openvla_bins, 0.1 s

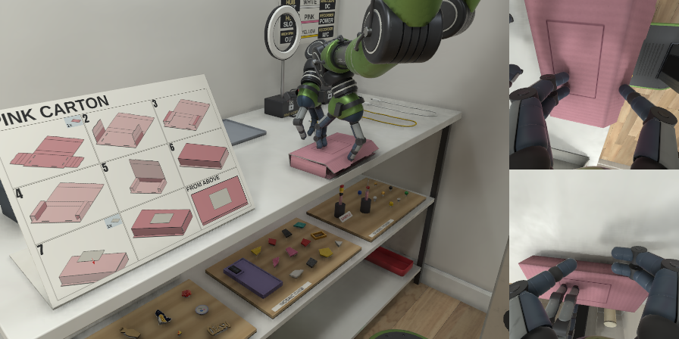R 154 -92 1181, 1 97 25, 56 -21 80, 45, tips 0 -31 129, 12 30 131, -12 30 131. L 213 -55 1076, -11 86 49, 73 41 -55, 72, tips 0 46 145, 12 -44 147, -12 -44 147. Base. Camera 429, 0 -92 -40

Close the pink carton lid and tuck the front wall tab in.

128 132 127 128 128 128 90 128 128 128 128 128 128 128 128 128 128 128 128 128 128 128 146 128 128 128 128 128 128 128 128 128 128 128 128
